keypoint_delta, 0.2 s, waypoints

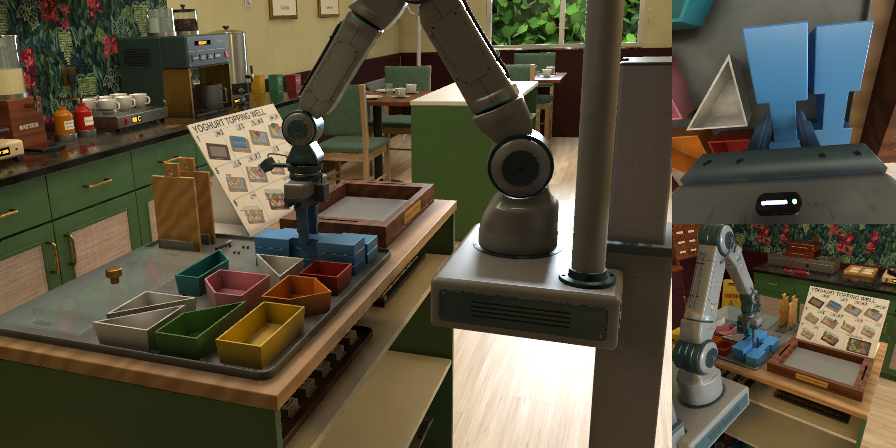R -72 424 1372, 0 100 0, 37 0 93, 34. Base. Camera 493, -1 28 96, 100 4 0

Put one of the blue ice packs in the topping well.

R500500500504500511496499491 B500500500
